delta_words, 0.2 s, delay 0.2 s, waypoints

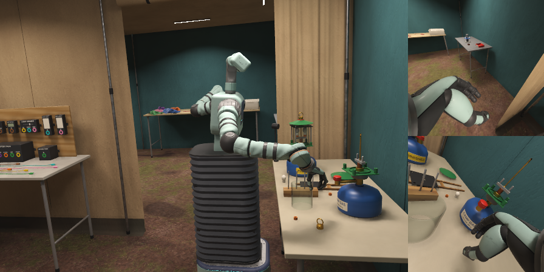R 446 494 1285, 0 99 15, 97 -4 23, 29, tips 13 19 105, 17 60 106, 3 60 105. L 236 250 2479, 60 74 -31, -26 -19 -95, 30, tips 13 -18 104, 18 -61 105, 3 -60 105. Base. Camera 638, -1 18 98, 100 7 0

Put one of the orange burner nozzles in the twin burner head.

R left 41 down 41 away 1 tipaway 1 cw 3 tipleft 2 open 1t499500500i500500500m500501500 L right 1 down 1 tipaway 0 open 1t500500500i500500500m500499500 B500500499
